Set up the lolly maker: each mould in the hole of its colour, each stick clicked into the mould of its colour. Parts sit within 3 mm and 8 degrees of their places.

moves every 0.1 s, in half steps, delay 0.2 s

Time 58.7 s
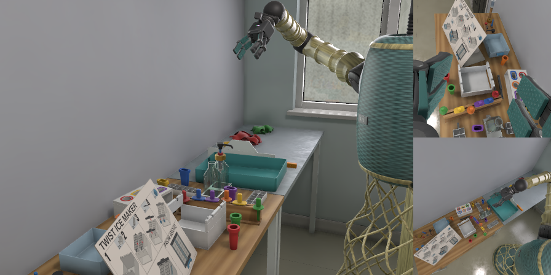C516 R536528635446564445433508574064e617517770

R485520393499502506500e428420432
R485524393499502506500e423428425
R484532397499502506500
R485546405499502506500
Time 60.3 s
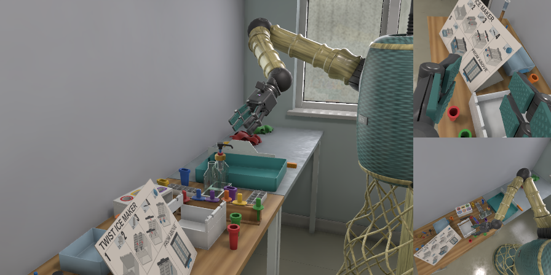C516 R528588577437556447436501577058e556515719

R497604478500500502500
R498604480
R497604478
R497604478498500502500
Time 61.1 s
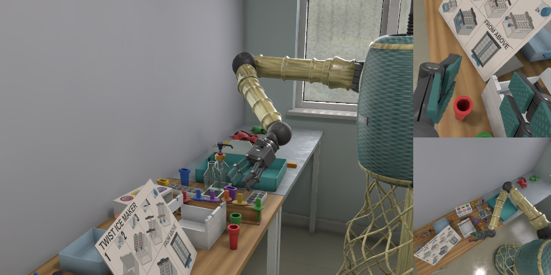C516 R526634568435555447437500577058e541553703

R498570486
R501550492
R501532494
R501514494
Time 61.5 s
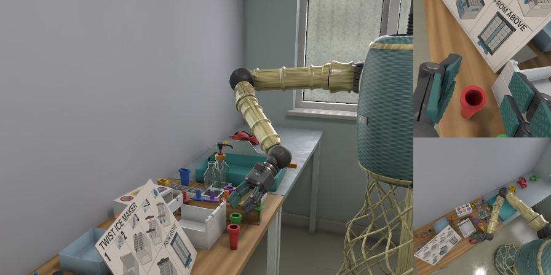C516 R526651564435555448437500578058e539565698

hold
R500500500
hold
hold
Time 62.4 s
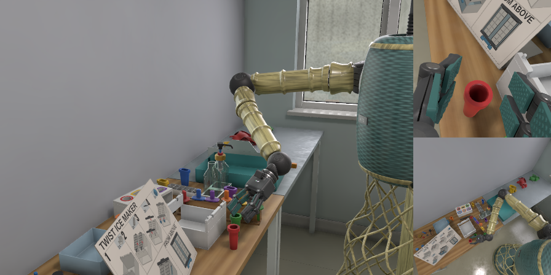C516 R526654563435555448437500578058e539567697

hold
R492510497
R483522494
R479530490
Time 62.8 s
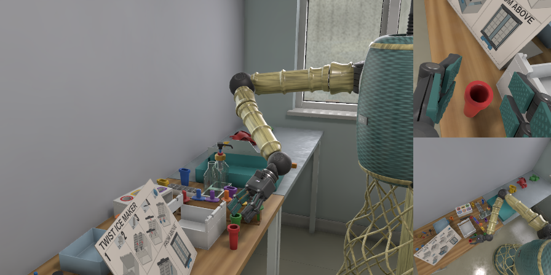C516 R525655563435555447437500578058e539567697

R478530488
R485524490
R489514491
R493506495
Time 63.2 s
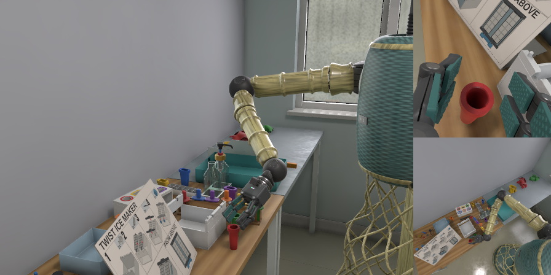C516 R521661561435555447437500578058e538571694

hold
hold
R502498498500500500477
hold
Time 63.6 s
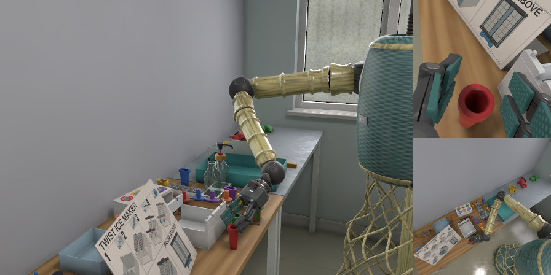C516 R520662560435555447437500578058e538572693

hold
hold
R500500502
hold
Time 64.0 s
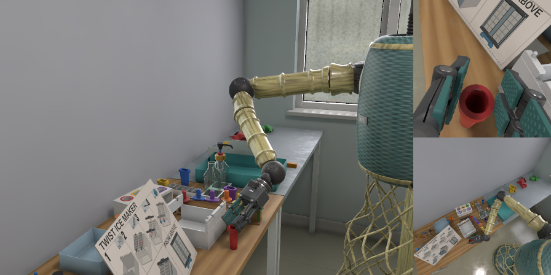C516 R520662560435555447437500578040e538572693

hold
hold
R500480500
R500458500
R500432500
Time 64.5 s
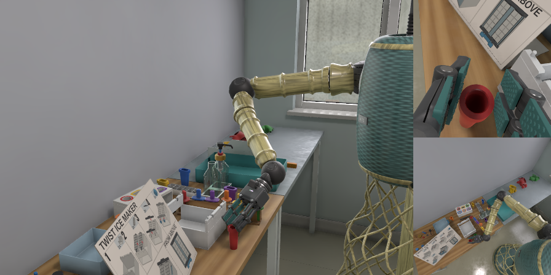C516 R520661560435555448437500578040e538571694

R502412500
R494400503
R485400508500502500500
R464412520500504500500e511420525
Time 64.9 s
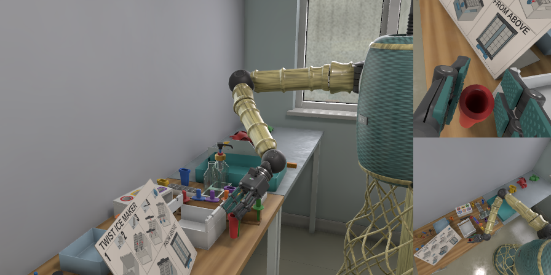C516 R520645560435555447437500578040e538557697

R444426535500508500500
R425448545500510500500
R415466550500512502500
R412482555500512502500
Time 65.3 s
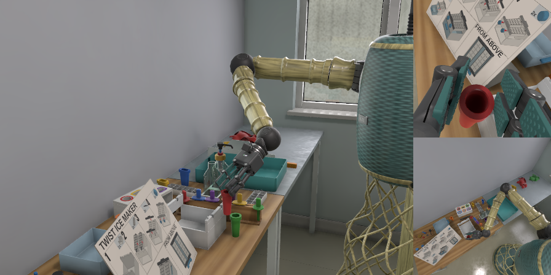C516 R511627566433555450441500580040e541543704

R412492555500512500500
R412498557500512500500
R410500559500512500500
R410500559500512500500
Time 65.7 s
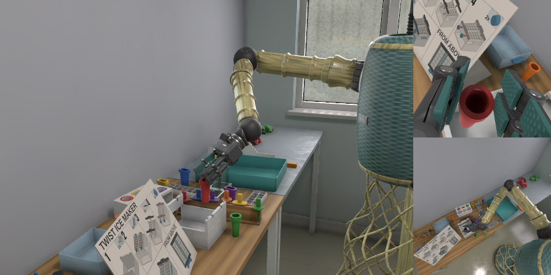C516 R492624578428554456448500585040e545540711

R410498555500512500500
R412498555500512502500
R412500555500512502500
R412500557500512500500
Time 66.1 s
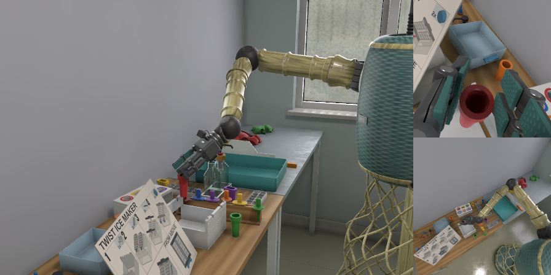C516 R472624590425554462455500590040e547539715

R410500557500514500500
R412506555500514500500
R414512554502512500500
R414518554502512500500
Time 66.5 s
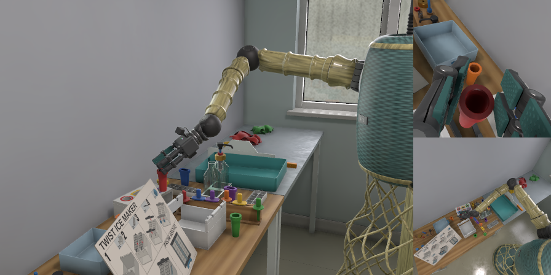C516 R452624603422554470464500593040e547539715

R414524554500512502500
R418532552500512502500
R423536549500510500500
R434536540500508500500
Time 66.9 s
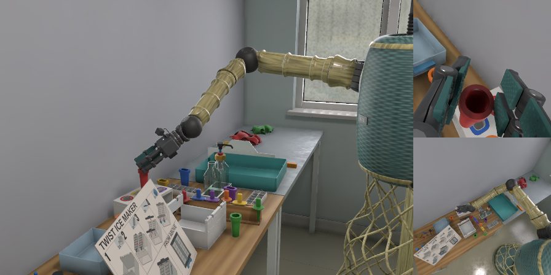C516 R433629615419554477472500596040e545543712

R447530532500508502500
R466524522500506502500
R479514513500504500500
R493506505
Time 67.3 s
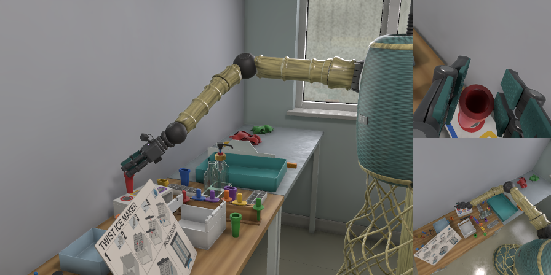C516 R419636623418554482478500598040e543548708

R500502498
R502500496
hold
R500500498
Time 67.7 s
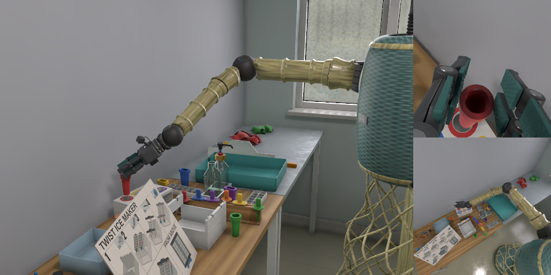C516 R418638624418554483479500598040e542549707

R500512498
R499528494
R499542494
R502550496
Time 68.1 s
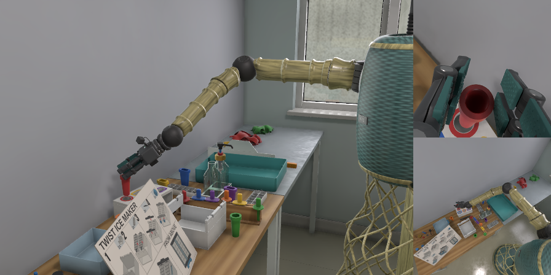C516 R417640624418554483479500598040e542551706

R502556498
R502556500
R500548498
R500538500
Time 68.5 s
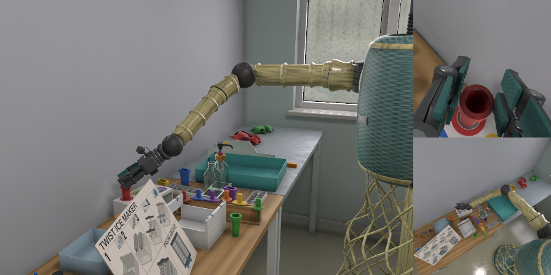C516 R417651623418554483479500598040e541560704

R502526500
R502518500
hold
hold
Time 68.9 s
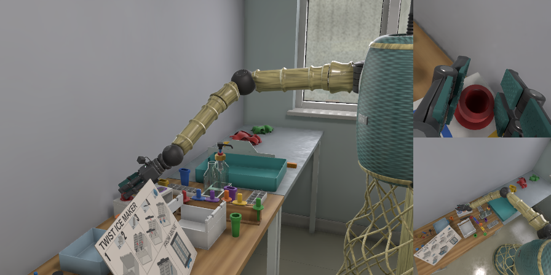C516 R417658623418554483479500598040e541565703

R502500500
hold
R500500500500500500510
R500500500500500500508
hold
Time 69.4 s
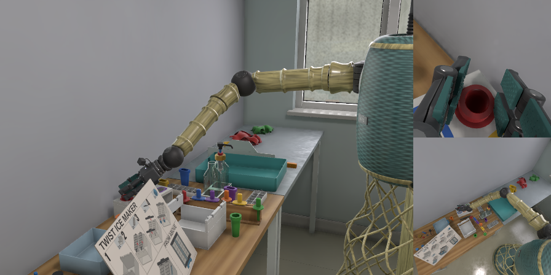C516 R417659623418554483479500598040e541566703

hold
hold
hold
R504480500
R507462493500500500510
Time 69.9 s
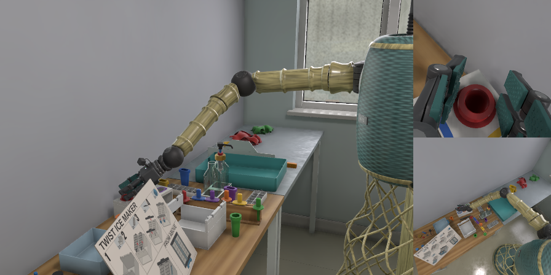C516 R417659624418554483479500598048e541566703

R510460469
R515472436502500498500
R518488411
R518496399502502498500
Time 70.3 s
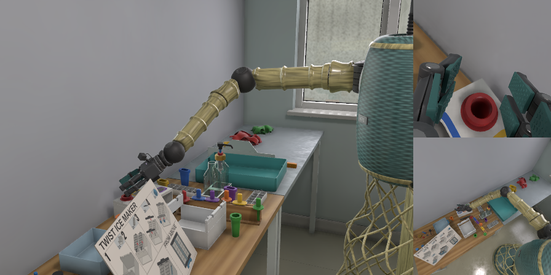C516 R420652617418555483479500598058e540560701

R520502399500502496500e475494428
R519504403e477498428
R514510418502500498500e485508441
R512514434e488510449
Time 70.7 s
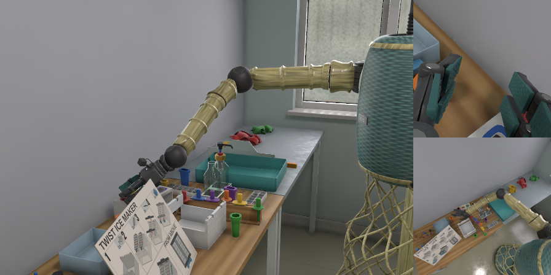C516 R423652596419556483480500598058e535559687

R509512453e492512463
R506510469e495512476
R504506485
hold
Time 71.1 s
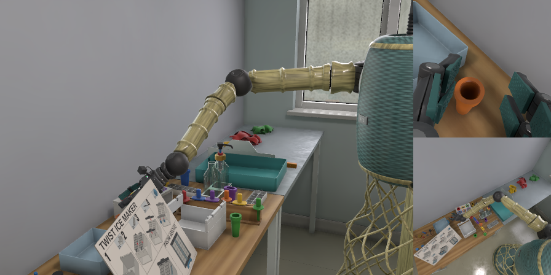C516 R426655585419557484480499598058e533562678

hold
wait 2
R500500502
R500500504
hold
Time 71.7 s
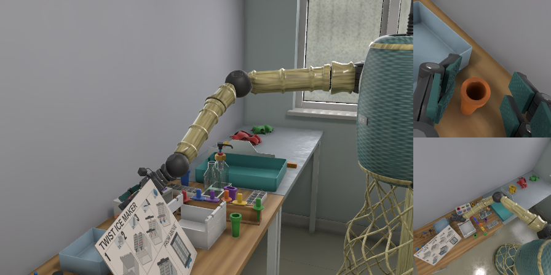C516 R426656584419557484480500598058e533562678

hold
hold
R487512493
R475522489
R475526489
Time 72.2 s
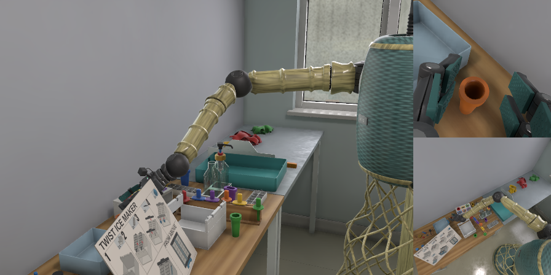C516 R425656585419557484480500598058e533563677

R479520494
R490512499
hold
hold
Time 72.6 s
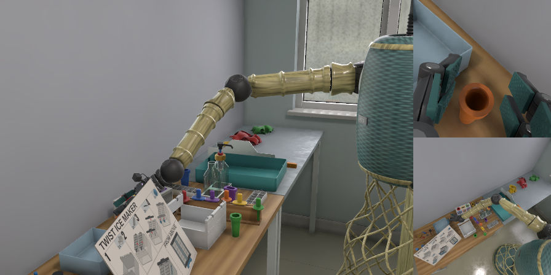C516 R420661583419557484480500598058e532567672

R502498496500500498477
hold
R500498498500500500500
hold
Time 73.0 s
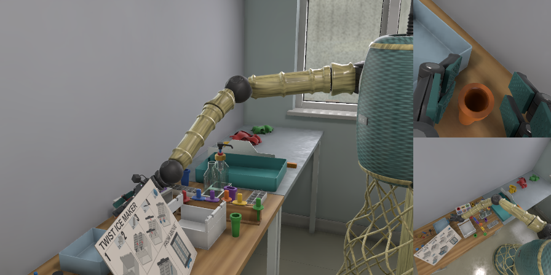C516 R420661582420558484480500598050e532567672

R500500502
hold
hold
hold
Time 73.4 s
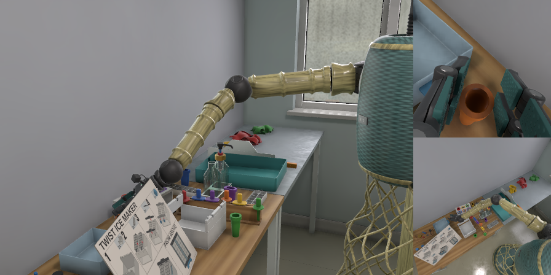C516 R420661583420557484480500598039e532567672

hold
hold
R500500498
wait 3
R502482500
R502462502
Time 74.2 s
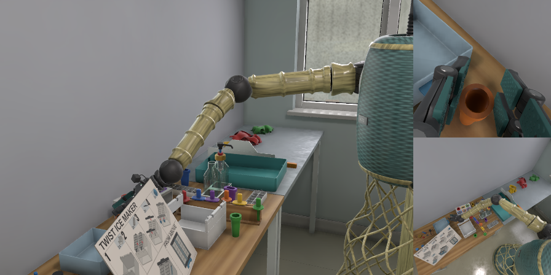C516 R420661583420557484480500598039e532567672

R505440511500502500500
R511426525500504500500
R517424542500504500500
R523430560500506500500
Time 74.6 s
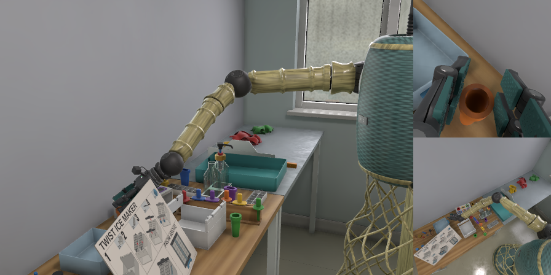C516 R422650585419557485482500598039e533558677

R529444575500508500500
R534458583500510500500
R537476588500510500500
R535488591500510500500
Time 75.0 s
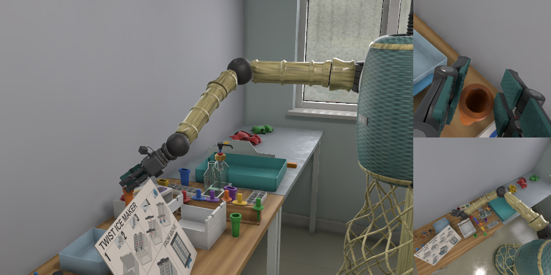C516 R428637600418557489487500599039e537549693

R535500593500510498500
R534506587500510498500
R529508573500510500500
R523508558
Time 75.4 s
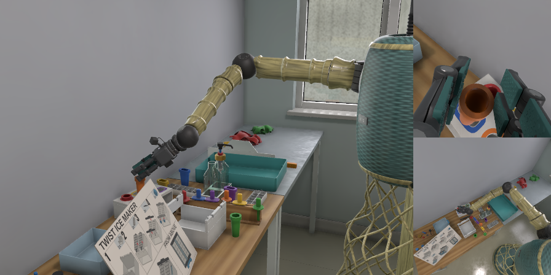C516 R435636620418557495494501600039e543547709

R517506540502504500500
R511504527502504500500
hold
R500500502
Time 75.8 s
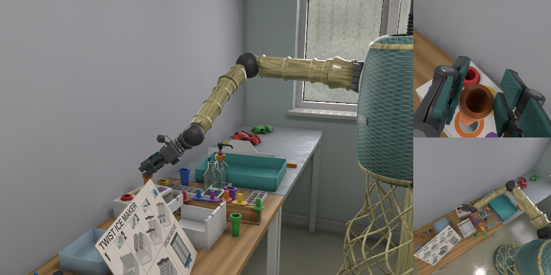C516 R439638630418557498498500600039e547547716

hold
hold
R500518500
R500538498
R500558496
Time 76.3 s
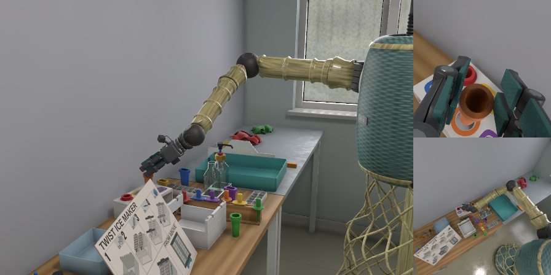C516 R439638630418557499498500600039e547548716

R502566496
R502564498
R502554500
R502540500
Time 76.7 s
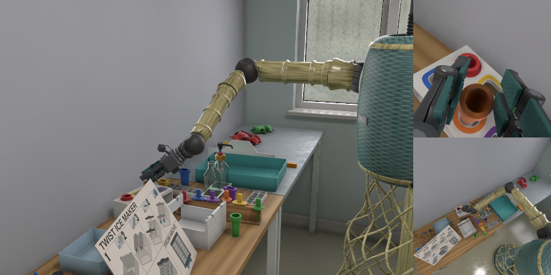C516 R439651630418557499498500600039e545556713

R500526500
hold
R502504498
hold
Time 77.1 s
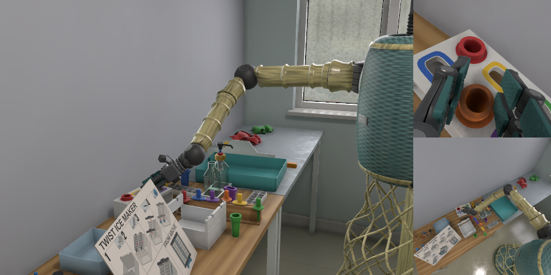C516 R439659630418557499498500600039e545560712

hold
R500500500500500500510
R500500500500500500509
hold
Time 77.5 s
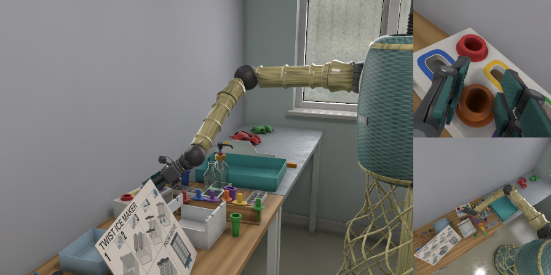C516 R439659630418557499498500600039e545560712

R500498500
hold
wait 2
R504480502
R511460511500496500525
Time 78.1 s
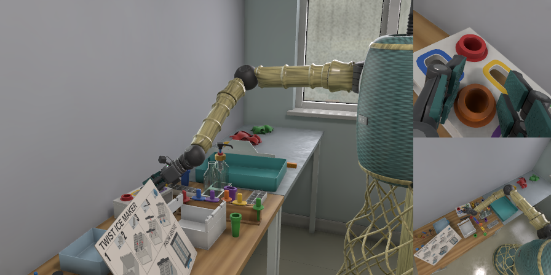C516 R439659630418557499498500600048e545560712

R522448536500486498500
R531448561502478498500
R536450580502472498500
R539458588502468496500
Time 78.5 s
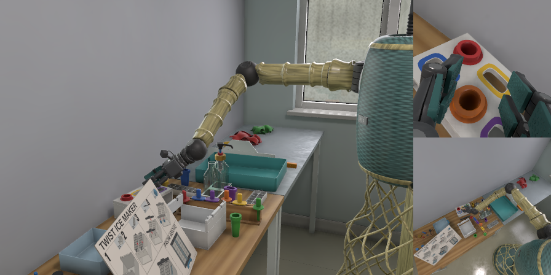C516 R442651635419558494492499600072e551552723

R539464592500466496500
R541470592500464496500
R543478596502464496500
R544486600502464498500
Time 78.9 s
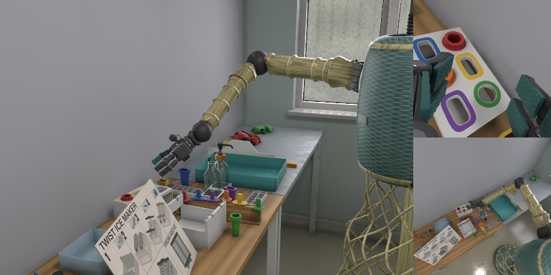C516 R450642654423560475469499595073e568543743

R544498600502464496500
R544508598502464496500
R541516596502466496500
R541528594502466496500
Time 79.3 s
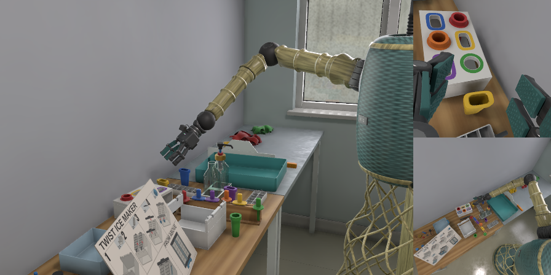C516 R460640675434561457445499583073e580533753

R541538592502468496500e520502516
R538546586502470496500
R533546573502474498500
R525540555502478498500
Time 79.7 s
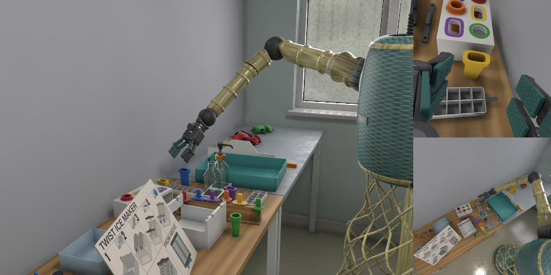C516 R469647695447563443426500568073e586532757

R519528538502486498500
R513518521502492500500
R507508509502496500500
hold
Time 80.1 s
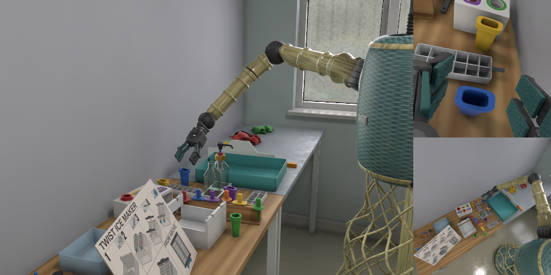C516 R473655707457564437418500557073e586536758

hold
R500498496
hold
hold
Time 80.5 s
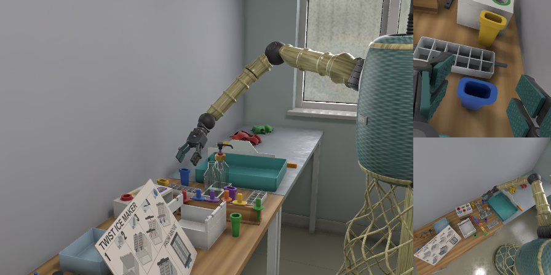C516 R474655707458565437417500555073e586536758

R500500500
R500498500
hold
hold
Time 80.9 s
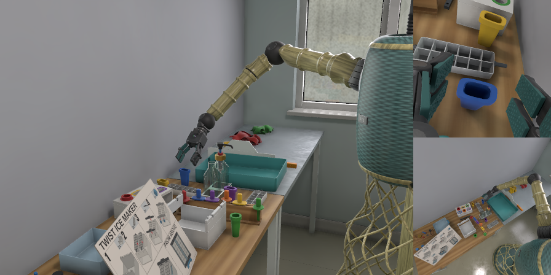C516 R474655707458565437417500556073e585536758

hold
hold
R495508491
R490516485500498500500
